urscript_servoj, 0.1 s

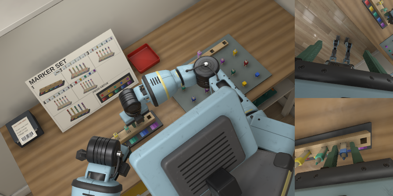R joints 113 40 -90 88 85 -87 78, 567 -235 69, 1 -1 -100, -49 -87 0, 32. L joints 153 18 -81 86 -57 110 -103, 423 54 423, 0 0 -100, 0 -100 0, 110. Torso joints 391. Base. Camera 92 228 1481, 30 -36 -88, -89 -43 -13
servoj([1.9671, 0.6981, -1.5652, 1.5417, 1.4909, -1.5159, 1.3634]) # right
rq_move(180) # right
servoj([2.6639, 0.3059, -1.4109, 1.4926, -0.9924, 1.9182, -1.8036]) # left
rq_move(0) # left
set_torso([0.391])
set_base([0.000, 0.000, 0.0000])

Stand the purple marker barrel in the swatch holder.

servoj([1.9893, 0.7003, -1.5706, 1.5470, 1.5062, -1.5242, 1.3659]) # right
servoj([2.6668, 0.3055, -1.4097, 1.4908, -0.9914, 1.9202, -1.8036]) # left
set_torso([0.390])
